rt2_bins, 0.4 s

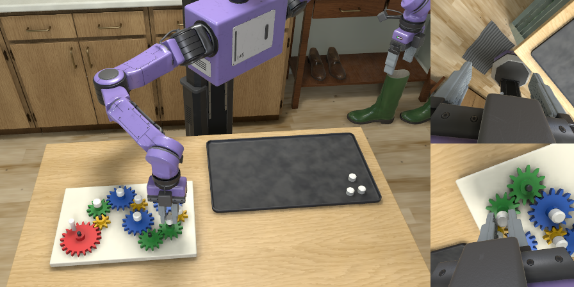R 446 -611 948, 10 -10 -99, -70 -71 0, 21. L 556 211 1125, 0 0 -100, 0 -100 0, 94. Base. Camera 1094 -1007 1912, -55 48 -68, 66 75 -1

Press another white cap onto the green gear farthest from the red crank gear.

0 128 128 116 128 128 128 255 128 128 128 128 128 128 0 128 128 128
